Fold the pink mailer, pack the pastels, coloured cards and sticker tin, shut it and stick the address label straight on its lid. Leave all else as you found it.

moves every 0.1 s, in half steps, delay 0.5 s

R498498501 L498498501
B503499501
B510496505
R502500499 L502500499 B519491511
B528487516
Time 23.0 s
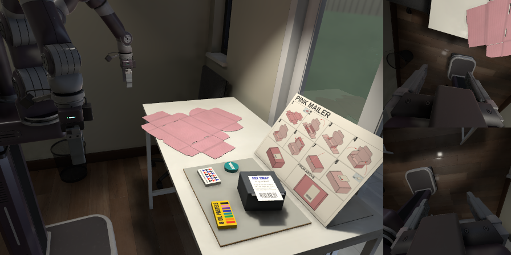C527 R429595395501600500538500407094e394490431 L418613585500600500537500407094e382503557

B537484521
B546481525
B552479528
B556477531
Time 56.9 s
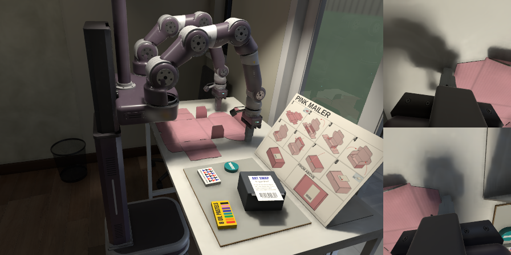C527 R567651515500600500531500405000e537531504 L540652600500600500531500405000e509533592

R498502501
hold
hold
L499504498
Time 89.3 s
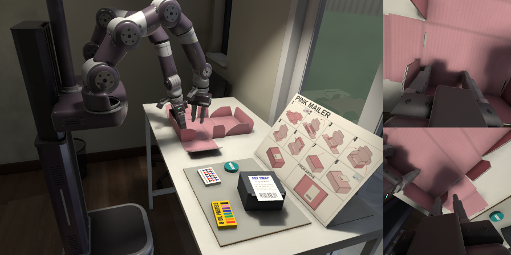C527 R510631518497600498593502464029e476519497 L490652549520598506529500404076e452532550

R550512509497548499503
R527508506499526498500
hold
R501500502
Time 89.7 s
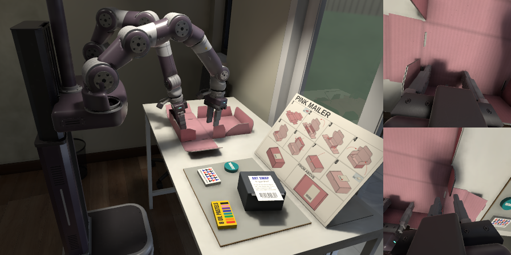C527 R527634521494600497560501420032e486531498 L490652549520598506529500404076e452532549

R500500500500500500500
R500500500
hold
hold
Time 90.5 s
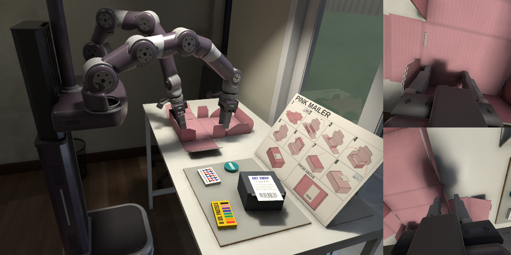C527 R538637523493600498528500404035e491541499 L490652549520598506529500404076e452532549

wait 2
R504520505500498500495
R506538508500498500489
R503540507500498500500
R499528503
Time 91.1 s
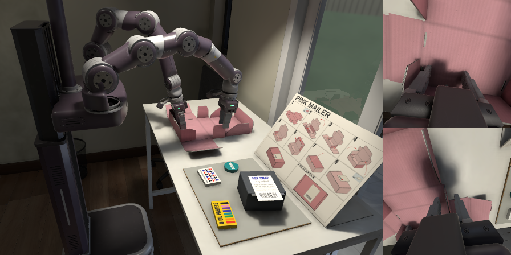C527 R538637524493600498528500404035e491542499 L490652549520598506529500404076e452532549

R498514501
hold
hold
R500500500500500500490
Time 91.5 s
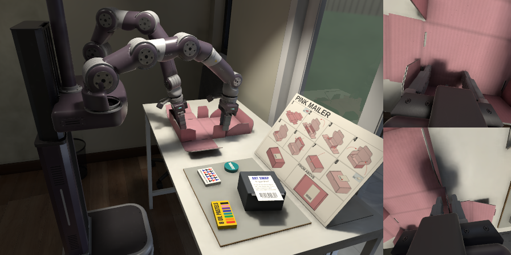C527 R539642525493600498529500404024e492546500 L490652549520598506529500404076e452532549

hold
hold
hold
R500500500500500500486
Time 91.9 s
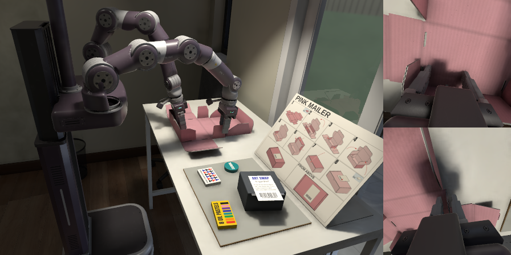C527 R539645525493600498529500404024e493549500 L490652549520598506529500404076e452532549

hold
hold
hold
hold
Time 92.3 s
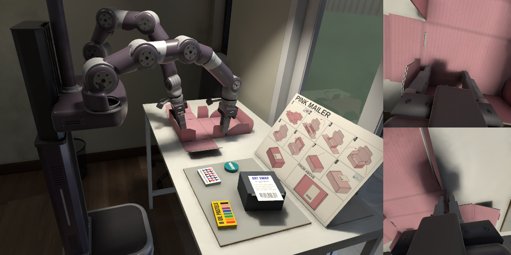C527 R539645525493600498529500404014e493549500 L490652549520598506529500404076e452532549

hold
R498496501503500492500
R496494500505500482500
R492490497509500475500
R488488497512498473500
R483488496514498472500
R482488495516498471500
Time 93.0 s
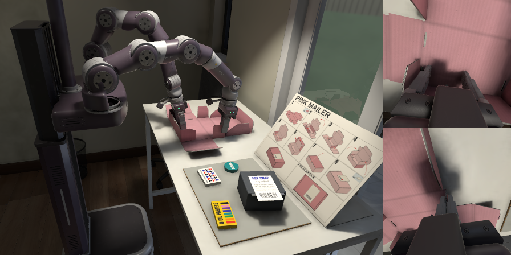C527 R539645525493600498529500404006e493549500 L490652549520598506529500404076e452532549

R480490493518496471500
R478492494516496471500
R478494494509498481500
R473496494503498492500
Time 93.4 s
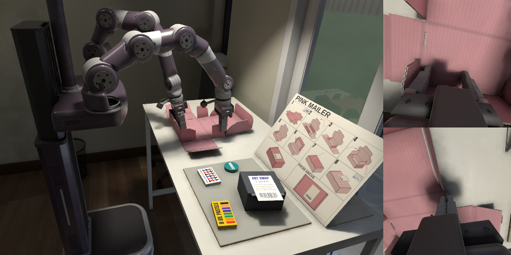C527 R538643524512599505530502405006e488537498 L490652549520598506529500404076e452532550

R461496491499496498500
R450498489496496502500
R448502490494498502500
R447506492494500502500
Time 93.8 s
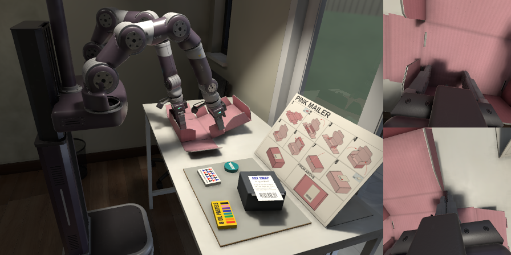C527 R536640523536591518533506406006e483528495 L490652549520598506528500404076e452532550

R449512498493504503500
R454516498494506502500
R459518500501504497500
R461522501503502492500
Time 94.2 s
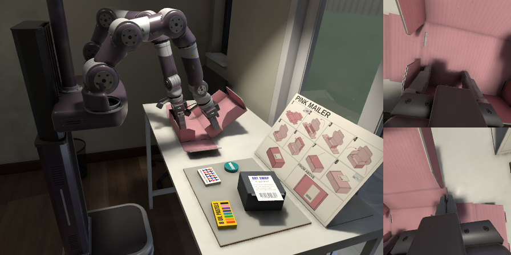C527 R529639520541589520535505406006e479525495 L490652549520598505528500404076e452532550

R468524501504498489500
R473524503506496489500
R480520504503496497500
hold
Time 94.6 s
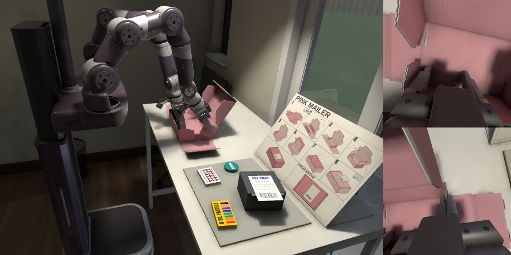C527 R522640518546588514530500405006e477524498 L490652549520598505527500404075e452532550

R487516506498494510500
hold
R489516505
R489516505498494510500
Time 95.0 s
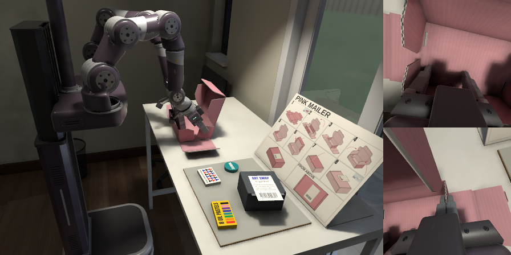C527 R518642517560578517527500404006e475529501 L490652549520598505527500404075e452532550

R485520504500494500500
R482526503502496490500
R482528503500496496500
R483528505498494505500
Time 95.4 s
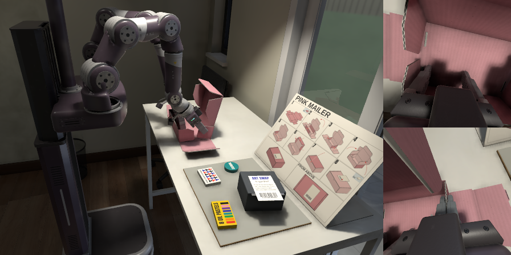C527 R517642517562577517527500404006e475530502 L490652549520598505527500404075e452532550

hold
hold
hold
R498516505 L499502503
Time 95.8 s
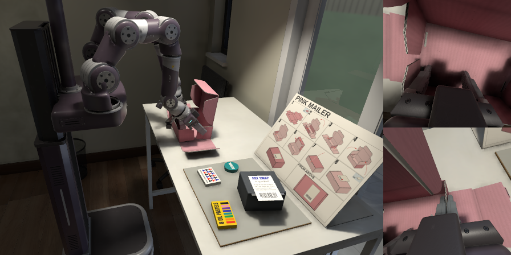C527 R516643516568571519527500404006e474533503 L490652549520598505527500404075e452532550

R499518503 L500476504500496500460
L499438509501500493460
L493414518504502489460
L486422543505502487474
